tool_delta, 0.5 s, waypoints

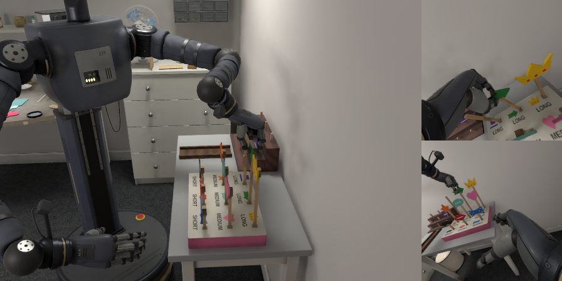R -231 593 642, 30 46 84, 95 -8 -29, 96, tips 15 -12 123, 21 106 124, 4 106 125, -13 107 122, -28 104 102. L 120 483 873, 11 99 1, -99 11 -2, 3, tips 15 -34 124, 16 -60 125, 7 -45 62, -10 -43 56, -22 -42 51. Base. Camera 719, 0 46 89, 100 1 0

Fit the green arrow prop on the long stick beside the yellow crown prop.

R500500500 L499500498500500500506t500504500i500496500m500500501r500500500l500500500 B501500500
